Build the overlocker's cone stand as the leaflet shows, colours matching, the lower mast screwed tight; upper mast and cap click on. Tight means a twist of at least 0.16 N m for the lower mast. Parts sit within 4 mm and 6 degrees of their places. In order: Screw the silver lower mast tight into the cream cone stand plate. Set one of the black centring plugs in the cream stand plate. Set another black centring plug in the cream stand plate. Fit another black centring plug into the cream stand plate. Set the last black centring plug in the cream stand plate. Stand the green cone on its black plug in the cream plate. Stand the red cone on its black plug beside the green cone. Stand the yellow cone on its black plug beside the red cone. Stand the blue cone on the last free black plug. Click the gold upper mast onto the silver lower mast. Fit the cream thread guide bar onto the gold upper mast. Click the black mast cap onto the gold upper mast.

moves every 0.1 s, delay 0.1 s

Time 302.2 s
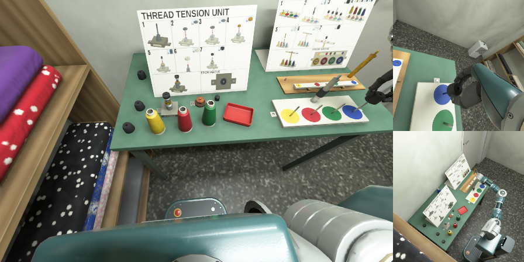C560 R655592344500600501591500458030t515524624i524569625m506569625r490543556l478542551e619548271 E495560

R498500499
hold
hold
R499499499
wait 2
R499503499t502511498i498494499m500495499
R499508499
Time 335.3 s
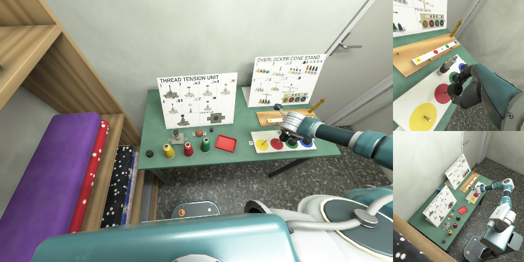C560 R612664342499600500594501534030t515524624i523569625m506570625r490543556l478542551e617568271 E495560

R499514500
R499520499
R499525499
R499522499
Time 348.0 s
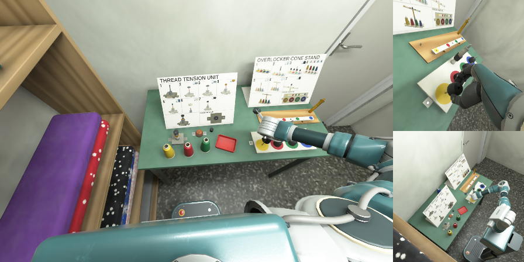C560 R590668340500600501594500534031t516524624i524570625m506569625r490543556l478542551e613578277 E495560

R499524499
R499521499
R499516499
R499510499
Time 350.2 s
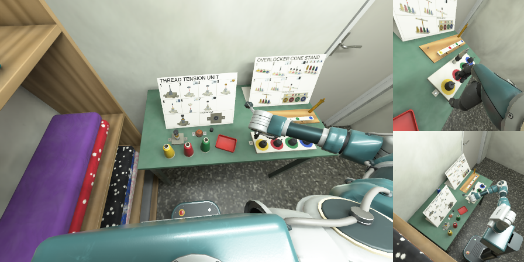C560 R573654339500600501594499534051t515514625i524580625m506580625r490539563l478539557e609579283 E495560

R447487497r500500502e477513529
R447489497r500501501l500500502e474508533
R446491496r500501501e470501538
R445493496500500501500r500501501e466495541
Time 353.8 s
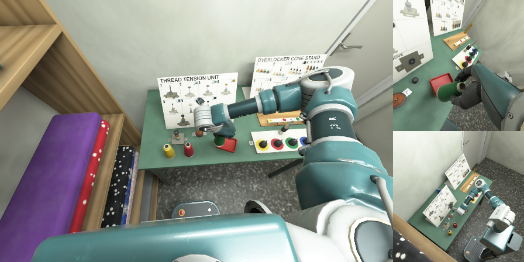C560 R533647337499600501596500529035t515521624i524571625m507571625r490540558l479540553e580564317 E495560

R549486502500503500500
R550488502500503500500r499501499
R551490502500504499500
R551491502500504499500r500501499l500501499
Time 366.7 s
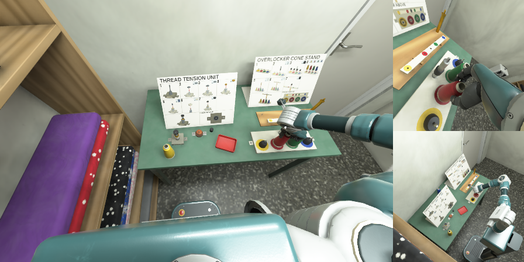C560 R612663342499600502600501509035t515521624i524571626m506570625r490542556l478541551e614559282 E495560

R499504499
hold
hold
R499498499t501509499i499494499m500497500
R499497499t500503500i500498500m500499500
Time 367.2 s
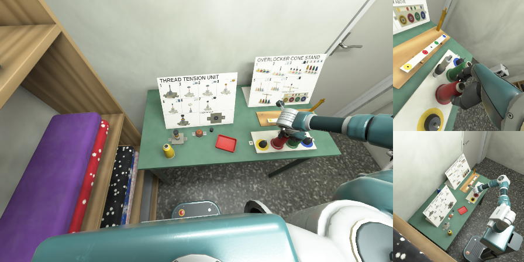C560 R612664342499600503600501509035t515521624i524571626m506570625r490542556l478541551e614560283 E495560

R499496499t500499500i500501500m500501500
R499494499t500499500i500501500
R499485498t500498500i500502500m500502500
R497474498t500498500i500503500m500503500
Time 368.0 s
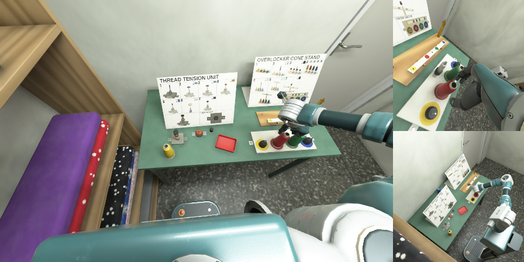C560 R602647341499600503599501514051t514514625i524580626m506579625r490541559l478540553e616556277 E495560

R444488495499493500500
R443492494500493500500r500499504l500500503
R444494493500492500500l500500502
R444495493499492500500r500500502l500500502e483501530
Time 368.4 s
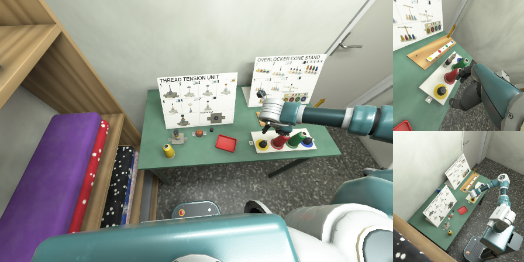C560 R578643338499600503597500525052t515513625i524580626m506580625r490540564l478540558e612556286 E495560

R444497493499491500500e479501533
R444498494500491500500e475504534
R444498494500491500500e470505535
R444498494500491500500
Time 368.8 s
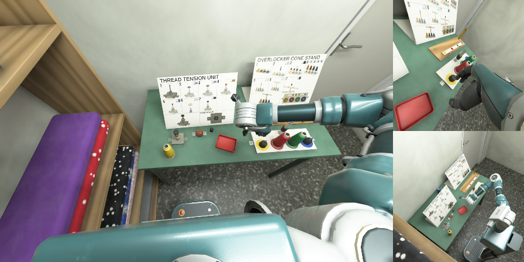C560 R555642336499600502593500537052t515513625i524580626m506580625r490540566l478540559e600558302 E495560

R443499494499491500500
R443500494499491500500
R444500494500490500500
R444500494500490501500
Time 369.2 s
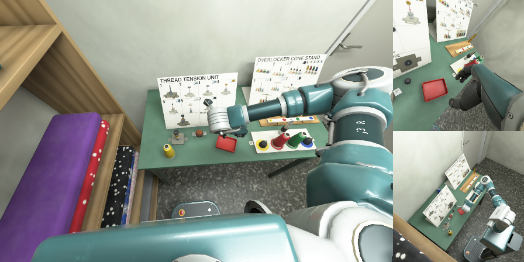C560 R531642333500600501587500550052t515513625i524580626m506580625r490540566l478540559e583562316 E495560

R444501494500491501500
R444501494500491500500e451506521
R444502494500491500500e445496520
R444502494500491500500e445495516
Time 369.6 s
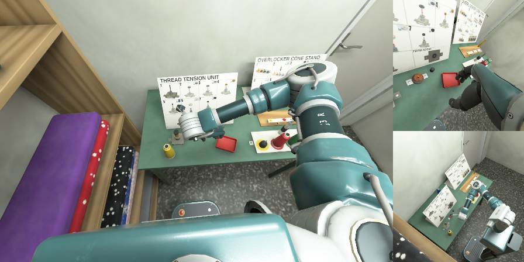C560 R507643331499600501579500561052t515513625i524580626m506580625r490540566l478540559e561564325 E495560

R444504493500492500500
R445505494500492500500
R445506494500492500500
R445508494500493500500
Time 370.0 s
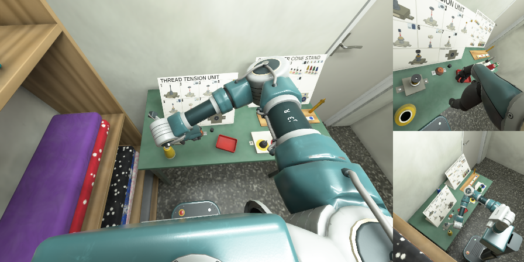C560 R483645328500600500571500570052t515513625i524580626m506580625r490540566l478540559e538567328 E495560

R446512494500494500500
R450515494500494501500e462527489
R463518495500495501500e477534487
R479520497e487531488
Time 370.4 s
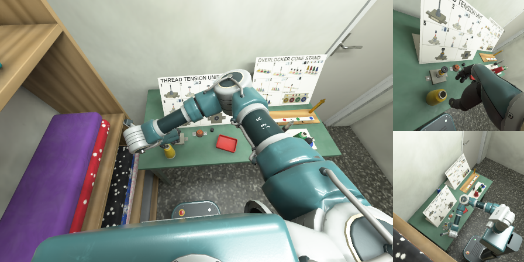C560 R463652326500600500565500576052t515513625i524580626m506580625r490540566l478540559e522577324 E495560

R491513499e495518493
hold
hold
R501500499
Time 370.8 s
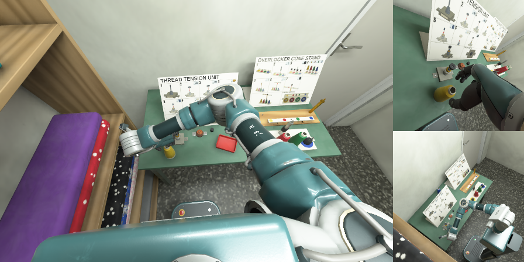C560 R460655326500600500565500576052t515513625i524580626m506580625r490540566l478540559e520581322 E495560

hold
R500500499
R500500499
R501500499
hold
R500500499
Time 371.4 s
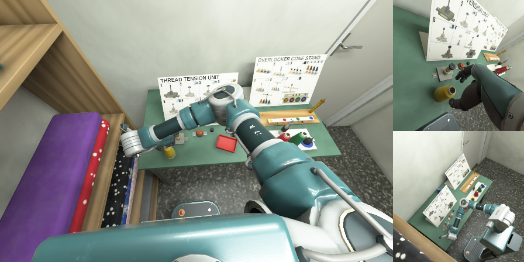C560 R461655326499600500565500576052t515513625i524580626m506580625r490540566l478540559e521581322 E495560

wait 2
R500513499e503516494
R501526500t500503500i500497500m501498500e506531488
R502530499t500504500e505534485
R501524499t500502500m500498500e503528486
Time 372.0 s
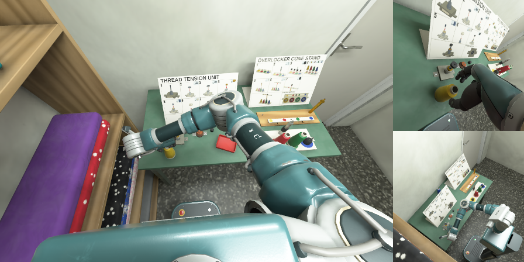C560 R461662326500600500565500576050t515514625i524579626m506579625r490540566l478540559e523591318 E495560

R500515498501500500500t500505500i500494500m500495500e502518490
R499507499t500505500i500493500m500495500e501511494
R499503500i500493500m500495500e501508496
R500502499t500499500i500493500m500495500e502507496
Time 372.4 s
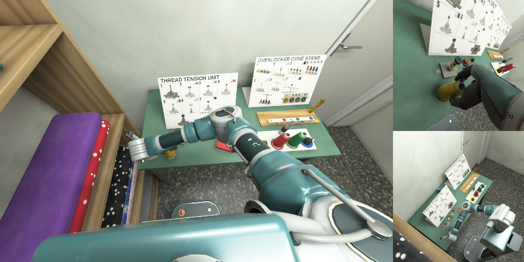C560 R461668326500600500565500576039t515519625i524572626m506574625r490540566l478540559e523597315 E495560

Ri500498499m500495500
Rm500495500
Rm500495500
Rt500505499i499496499m500499499
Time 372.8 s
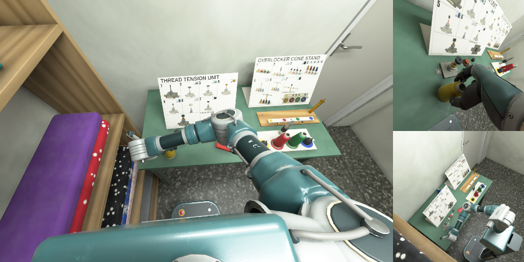C560 R461669326500600500565500576038t515517625i524570625m506569626r490540566l478540559e524598314 E495560

R500498499t500510499i499494500m500498499r500500499l501500499
R504488499500502500500t501514498i499493499m500496498r500500497l501500497
R511475500500503500500e510486511
R525470502500504500500t501513498i499492498m500494498r500500497e519471520
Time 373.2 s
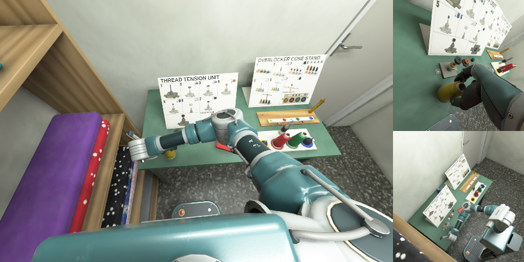C560 R463665326500600500566500575036t515519625i524569626m507569625r490540564l479540557e526596316 E495560

R539472504500506500500t501512498r500500497l500500498e528460524
R548476505500507500500t501513497l500500498e533456522
R552480504500508499500t501513498r500500497l500501498e537463515
R553483504499509499500r500500497l500501498e541469509
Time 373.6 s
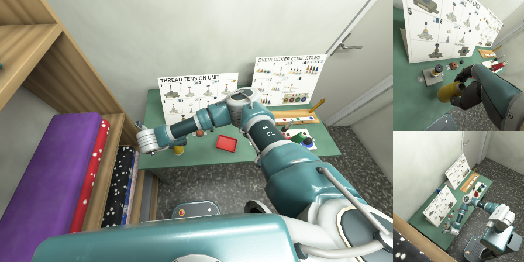C560 R479654328499600501572500569035t515519624i524569626m507569625r491540561l479540555e540579325 E495560

R552486504499510500500l500501498e544477503
R552487504500510500500e547482498
R553488504500510499500r499501498l500501498
R552489504500510499500
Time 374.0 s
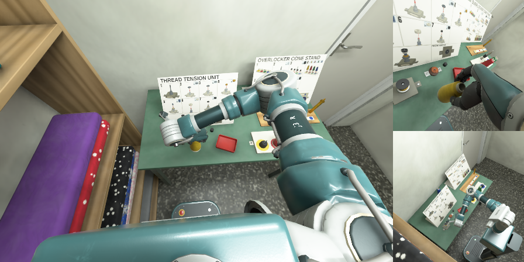C560 R502648330499600501581500558035t515519625i524569625m507569625r491540558l479541552e560571324 E495560

R552490504500510499500
R552490504500510499500r500502499
R552491504499511500500
R552491504500511500500
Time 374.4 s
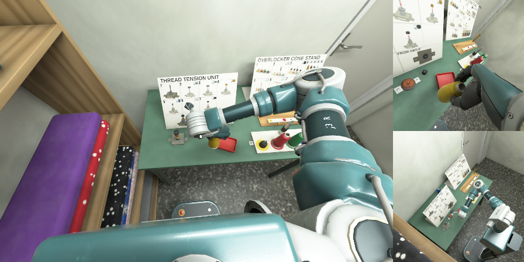C560 R525644333500600501589500545035t515519625i524569625m507569625r490542556l478542551e580565317 E495560

R552492504500510499500
R552492504500510499500
R552493504500510500500
R552494505500509500500
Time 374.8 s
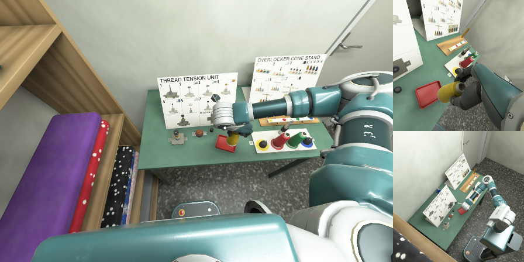C560 R548641335499600500595500530035t515519625i524569625m507569625r490542556l478542551e598560305 E495560

R553495504500509499500
R553497504500509499500
R552499504501508499500
R551503504501507500500
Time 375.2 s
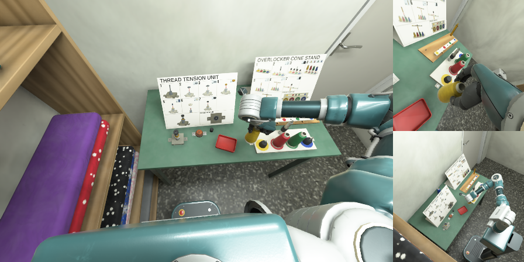C560 R571640338499600500598500517035t515519625i524569625m507569625r490542556l478542551e610557290 E495560

R548508504500506500500
R535513502500505499500
R520516501e501501498
R508511500
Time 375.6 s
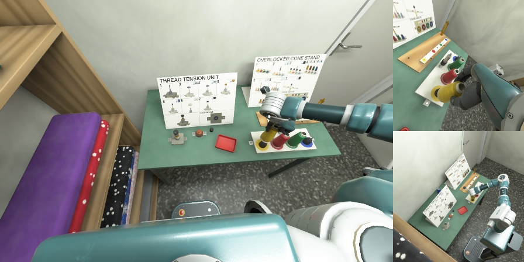C560 R589645340500600500600500509035t515519625i524569625m507569625r490542556l478542551e613557284 E495560

hold
R499499498500501500500
hold
hold
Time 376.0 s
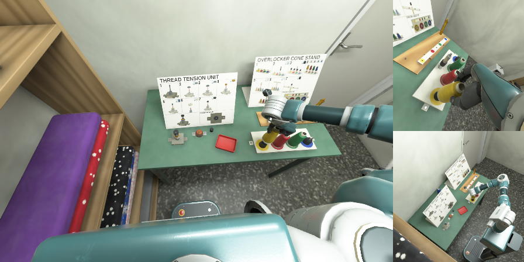C560 R591646340500600500600500509035t515519625i524569625m507569625r490542556l478542551e613557284 E495560

hold
hold
R498498499
R497498499
hold
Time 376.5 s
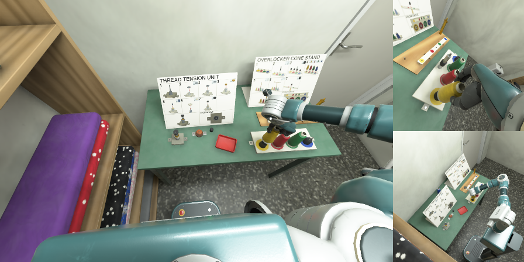C560 R590646340500600500600500509035t515519625i524569625m507569625r490542556l478542551e613557284 E495560

hold
hold
R501503498502500501500
R502508498503500501500
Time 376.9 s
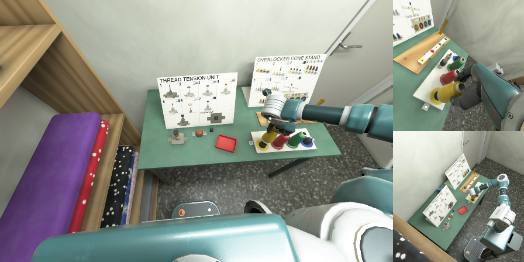C560 R590647340499600502600501509035t515519625i524569625m507569625r490542556l478542551e613557284 E495560

R502511497
R500513499
R499519499
R499524499
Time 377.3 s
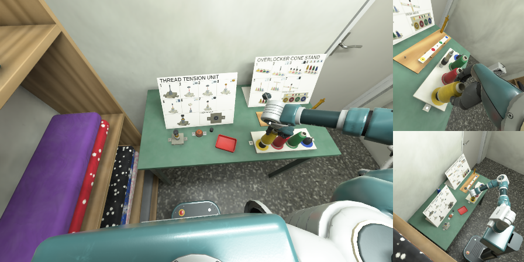C560 R591654340499600503600501509035t515519625i524569625m507569625r490542556l478542551e612559285 E495560

R499524499
R499520499
R499515499
R499511498
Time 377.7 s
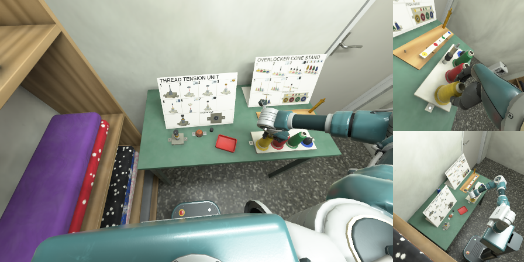C560 R591663340499600503600501509035t515519625i524569625m507569625r490542556l478542551e610563289 E495560

hold
hold
R500500499t502513498i499492498m499495499
hold
Rt502510499i499494499m500497500
